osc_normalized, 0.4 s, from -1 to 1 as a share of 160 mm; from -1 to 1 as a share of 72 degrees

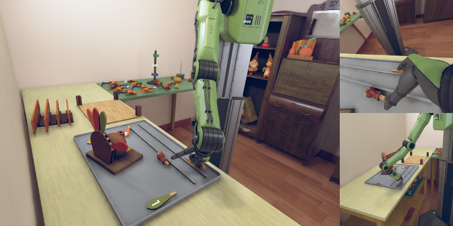R 361 -266 52, -39 -61 -69, -53 76 -37, 68, tips 15 -12 123, 16 98 126, 7 43 74, -10 40 66. Base. Camera 998 -384 495, -92 7 -37, 5 100 6

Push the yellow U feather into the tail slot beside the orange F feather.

[0.000, 0.000, 0.000, 0.000, 0.000, 0.000, -0.41, 0.000, 0.000, 0.000, 0.000, 0.000, 0.000, 0.000, 0.000, 0.000, 0.000, 0.000, 0.000, 0.000, 0.000, 0.000]
